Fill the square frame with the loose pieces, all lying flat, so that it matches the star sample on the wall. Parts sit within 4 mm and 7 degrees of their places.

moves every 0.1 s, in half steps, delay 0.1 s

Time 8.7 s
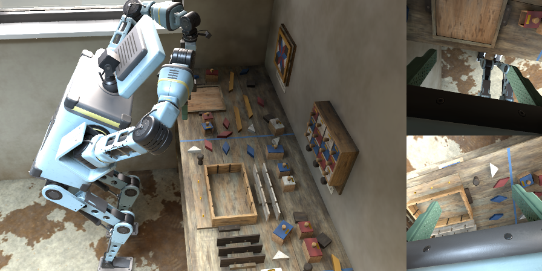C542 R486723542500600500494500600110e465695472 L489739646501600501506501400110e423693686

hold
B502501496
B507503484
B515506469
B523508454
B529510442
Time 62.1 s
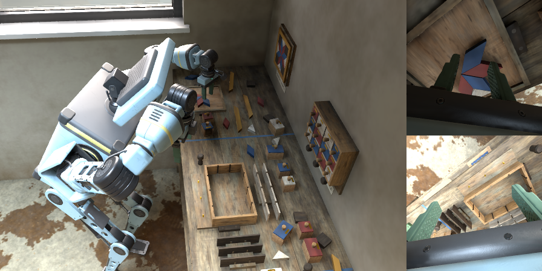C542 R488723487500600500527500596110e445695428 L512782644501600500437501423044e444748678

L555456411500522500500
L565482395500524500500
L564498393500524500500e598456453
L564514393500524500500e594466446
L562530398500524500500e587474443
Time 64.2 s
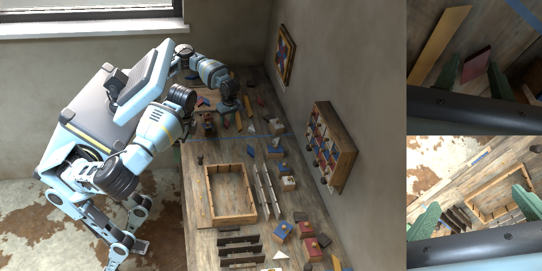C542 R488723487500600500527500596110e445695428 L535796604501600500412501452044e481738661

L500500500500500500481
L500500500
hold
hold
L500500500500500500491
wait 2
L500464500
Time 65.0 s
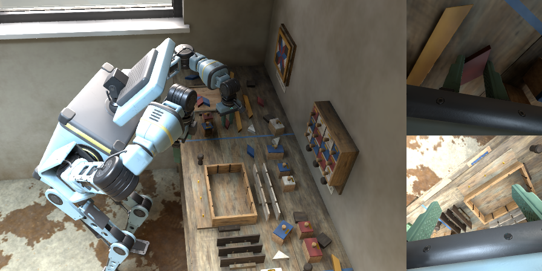C542 R488723487500600500527500596110e445695428 L535797604501600500412501452030e481738661

L500426500
L500404500500494500500e499478498
L499402503500488500500e503480495
L495416516501476502500
L488436533501466502500
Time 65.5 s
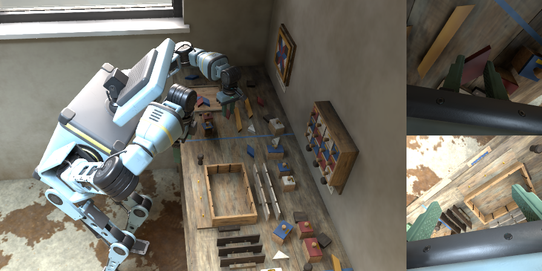C542 R488723487500600500527500596110e445695428 L535778605501600500414501449030e481734660

L481458550500462500500
L475474561500460500500
L473488567500460500500
L473496567500462500500
L474500569500462500500
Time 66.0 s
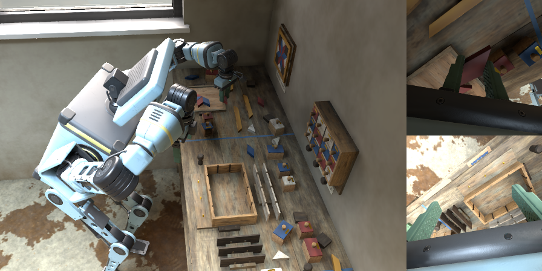C542 R488723487500600500527500596110e445695428 L530767618501600500437500422030e472734666

L473500567500460500500
L473500567501460502500
L472502570501462502500
L474506569502462499500
L473512567502460499500
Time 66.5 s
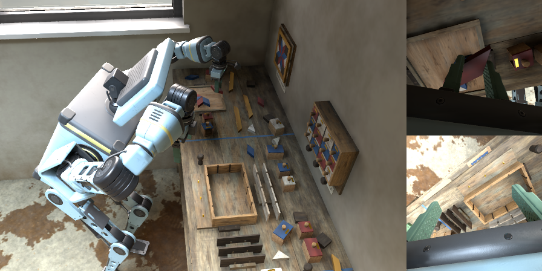C542 R488723487500600500527500596110e445695428 L523767637500600500469500405030e459740673

L476522562500460500500
L479538553500462500500
L486558536500466500500e461518510
L491572518500472500500e470512505
L496572508500484500500e477506505
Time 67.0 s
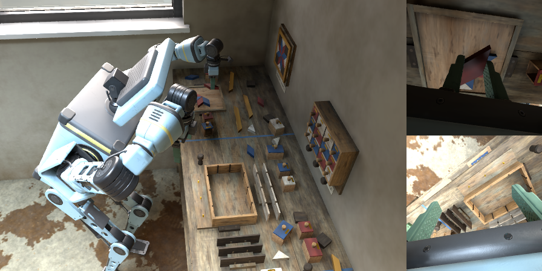C542 R488723487500600500527500596110e445695428 L517776652500600500504500400030e448747677

L501560502e486504502
L500534500e494504500
L499510498500500500500
hold
hold
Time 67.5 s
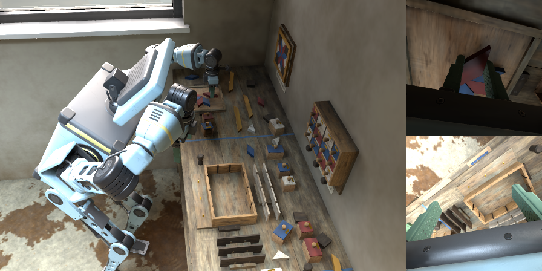C542 R488723487500600500527500596110e445695428 L516788653500600500512500401030e444748678

L500506500
L500512500
L500518500
L500522500
L497520499
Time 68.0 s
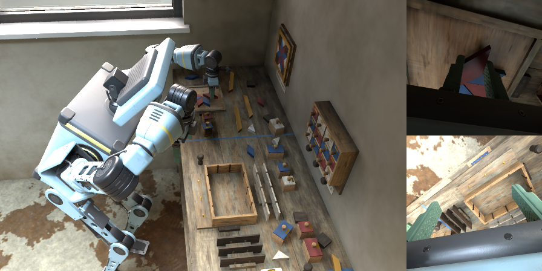C542 R488723487500600500527500596110e445695428 L516791653500600500512500401030e444748678

L497516499
L499510498
hold
L499502498
hold
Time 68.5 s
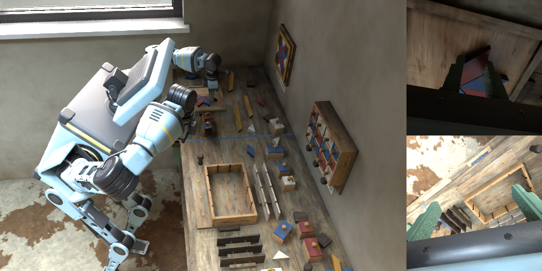C542 R488723487500600500527500596110e445695428 L516794653500600500511500401030e443749678

hold
L500500500500498500510
L500500500500498500506
hold
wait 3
L500470500
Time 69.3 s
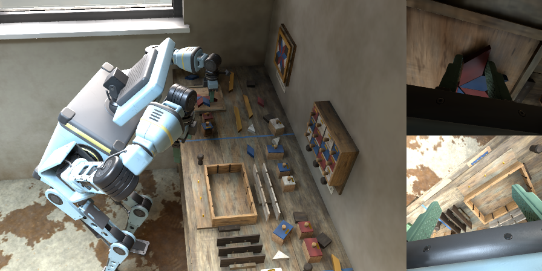C542 R488723487500600500527500596110e445695428 L516795652500600500512500401036e443749678

L502436499500502500500
L510410497500506500500
L525404492500510500500
L560424483500516500500
L593454474500520500500
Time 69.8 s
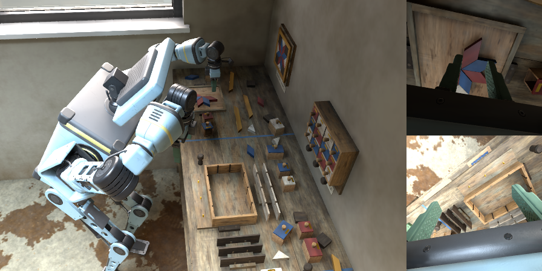C542 R488723487500600500527500596110e445695428 L520775651501600500507500400036e449746677

L610480469500520500500
L615494467500520500500e600460453
L613500467500520500500
L612504468502520499500
L604502471501520497500
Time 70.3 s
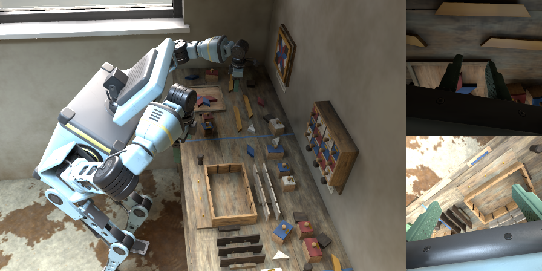C542 R488723487500600500527500596110e445695428 L549771642499600500488499401036e474734665

L593502474501518497500
L574502480501512497500
L554502485502508499500
L529502493500506500500
hold
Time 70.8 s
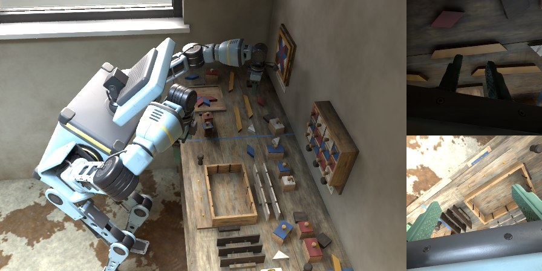C542 R488723487500600500527500596110e445695428 L569771636499600500475500403036e493729648

hold
hold
hold
hold
B504502504
B513508516
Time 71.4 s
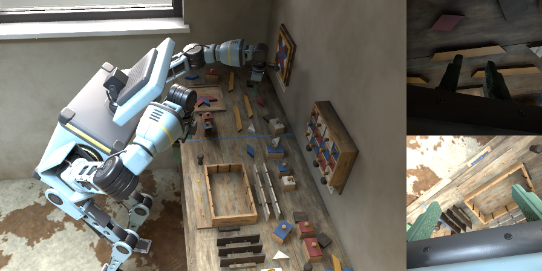C542 R488723487500600500527500596110e445695428 L569771636500600500475500403036e494729647

B526516532
B538524546
B545529554
B547530556
B543528552
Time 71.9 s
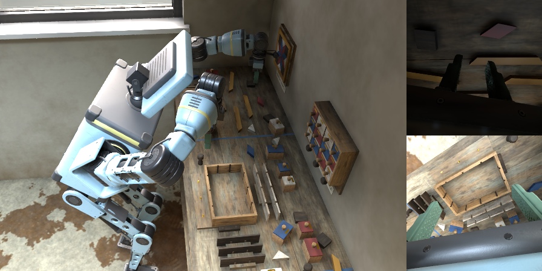C542 R515723508500600500512500599110e476695440 L573771668500600500489500401036e496729664

B534522542
B522514528
hold
hold
hold
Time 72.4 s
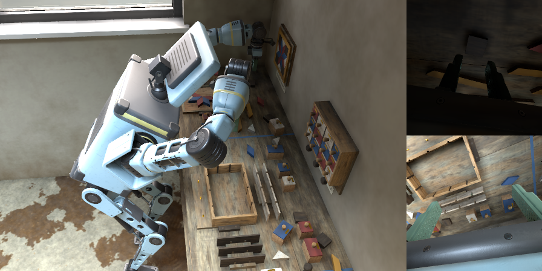C542 R532723526500600500501500600110e506695458 L573772692500600500500500400036e496729682

hold
hold
hold
hold
hold
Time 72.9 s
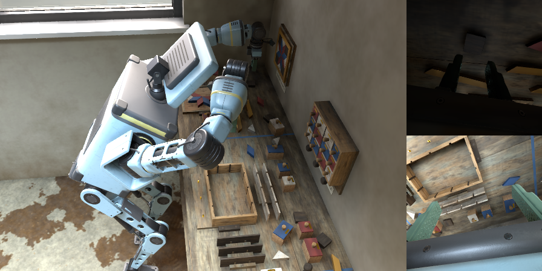C542 R531723525500600500501500600110e505695457 L572771691500600500500500400036e496729682

hold
L500504500500500500522
L500524500
L499548503
L499562503500502500500
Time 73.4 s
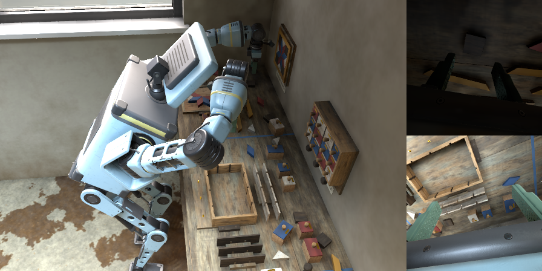C542 R531723525500600500501500600110e505695457 L572775691500600500500500400058e496730682

L501566502
L500556500
L498540501
L498522501
hold
